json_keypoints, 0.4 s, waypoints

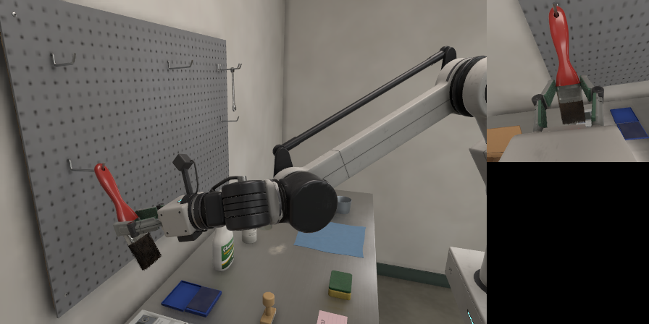R 857 472 1225, 96 0 -28, 0 -100 0, 50. Camera 448 927 1500, 34 -90 -26, -94 -35 -1
{"arm": {"points": [741.5, 472.2, 1258.0, 856.8, 507.5, 1224.8, 856.9, 437.3, 1224.9]}}

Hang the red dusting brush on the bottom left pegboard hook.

{"arm": {"points": [777.0, 472.8, 1203.2, 896.9, 503.3, 1207.7, 897.0, 442.7, 1207.7]}}
